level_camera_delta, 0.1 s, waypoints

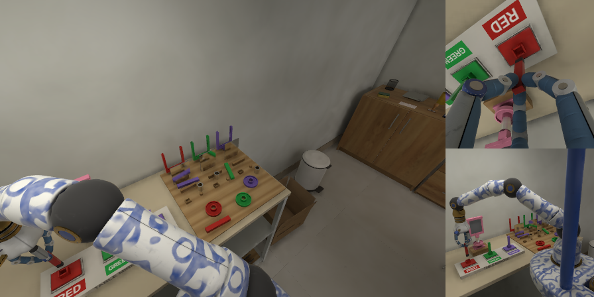R -521 603 228, 0 100 1, -91 0 42, 8, tips 0 -11 146, 10 6 145, -12 6 146. Base. Camera 1618, 0 65 76, 100 0 0

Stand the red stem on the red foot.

R502505493500499500492t500511494i490494495m512490492 B501500500
